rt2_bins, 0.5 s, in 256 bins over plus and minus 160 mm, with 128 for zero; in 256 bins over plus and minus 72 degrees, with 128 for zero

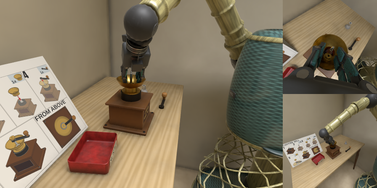R 646 177 196, 18 -56 -81, -96 -30 0, 38. Camera 558 778 388, 8 -92 -39, -99 -10 3

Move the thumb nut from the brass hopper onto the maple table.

0 128 128 129 128 128 128 233
